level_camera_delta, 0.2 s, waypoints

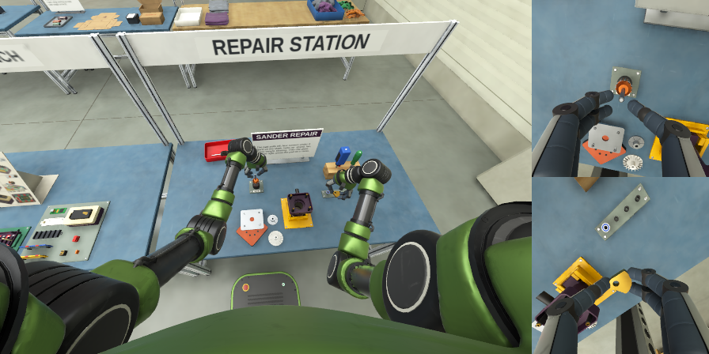R 322 770 390, 2 100 -1, 86 -2 -50, 21, tips 0 -21 145, 12 18 146, -12 18 146. L -54 796 512, -10 99 7, 99 9 14, 20, tips 0 19 145, 12 -18 147, -12 -18 147. Base. Head -4 58. Camera 944, 0 85 53, 100 0 0

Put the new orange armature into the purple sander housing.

R500500500500500500485t500516494i500483493m500487495 L500514500500500500500t500500500i500500500m500500500 E500500
